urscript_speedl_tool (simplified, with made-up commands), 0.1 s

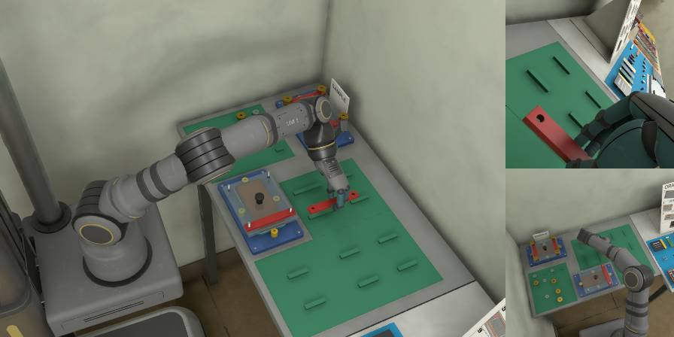R 185 1042 829, 1 100 -2, 41 -3 -91, 13, tips 13 23 105, 19 49 106, 4 49 106. Base. Camera 1923, 0 75 66, 100 0 0

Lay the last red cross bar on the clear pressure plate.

speedl(in_tool([-0.156, -0.177, 0.001, 0.00, 0.00, 0.00]), a=5)
rq_move(255)
set_thumb([0.000, 0.000, 0.000])
set_index([0.000, 0.000, 0.000])
set_middle([0.000, 0.000, 0.000])
set_base([0.000, 0.000, 0.00])
